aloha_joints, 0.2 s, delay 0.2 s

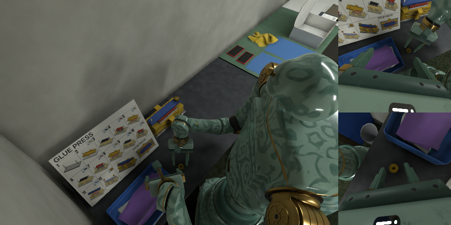R joints 12 0 -23 105 163 131 -118, 352 -26 52, -9 45 -89, 98 22 1, 51. L joints 27 36 -27 130 92 -103 23, 400 110 213, 27 -57 -78, -90 -44 1, 110. Torso joints 382. Base. Camera 315 383 992, 13 -59 -80, -98 -21 0
[0.478, 0.622, -0.478, 2.274, 1.598, -1.805, 0.408, 1.00, 0.211, -0.001, -0.399, 1.840, 2.838, 2.291, -2.060, 0.46, 0.382, 0.000, 0.000, 0.000]

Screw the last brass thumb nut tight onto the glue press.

[0.477, 0.622, -0.477, 2.273, 1.597, -1.804, 0.406, 1.00, 0.192, -0.029, -0.358, 1.821, 2.850, 2.280, -2.106, 0.46, 0.383, 0.000, 0.000, 0.000]
